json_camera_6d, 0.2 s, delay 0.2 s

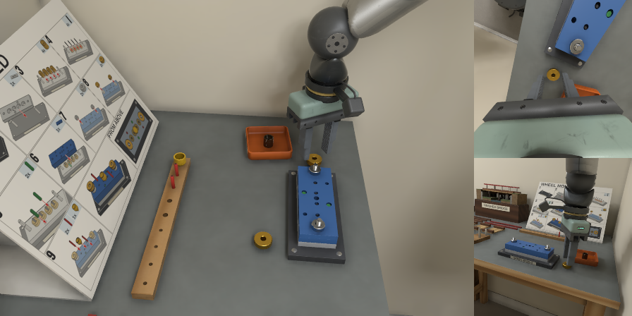R 145 -17 793, 0 77 64, -92 25 -31, 37. Base. Camera 532, 0 -77 -64
{"arm": {"position": [0.145, -0.017, 0.793], "rotation": [0.397, 0.588, -0.705, -0.918, 0.254, -0.306], "gripper": 0.037}, "base": [0.000, 0.000, 0.000]}

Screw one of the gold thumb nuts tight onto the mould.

{"arm": {"position": [0.145, -0.011, 0.795], "rotation": [0.394, 0.589, -0.706, -0.919, 0.252, -0.303], "gripper": 0.037}, "base": [0.000, 0.000, 0.000]}
